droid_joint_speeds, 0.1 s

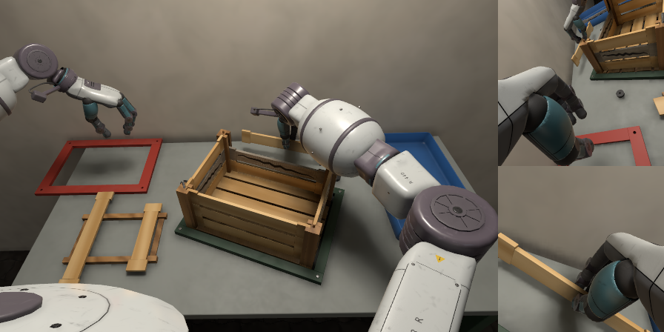R joints 128 21 -94 74 64 -63 54, 965 12 83, -1 0 -100, 99 11 -1, 2, tips 21 45 153, 29 68 154, 6 68 155. L joints -26 105 69 94 119 -65 -37, 725 465 199, -1 0 -100, -64 77 0, 35, tips 22 -31 153, 30 -86 154, 6 -85 154. Torso joints 285. Base. Camera 191 -175 764, 65 28 -71, 36 -93 -3

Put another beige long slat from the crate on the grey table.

[-0.07, 0.00, -0.01, -0.01, -0.06, 0.05, 0.02, 1.00, 0.000, 0.000, 0.000, 0.000, 0.000, 0.000, 0.000, 0.000, 0.000, 0.00, 0.00, 0.00, 0.01, 0.00, 0.00, 0.01, 0.71, 0.000, 0.000, 0.000, 0.000, 0.000, 0.000, 0.000, 0.000, 0.000, 0.000, 0.000, 0.000, 0.00]
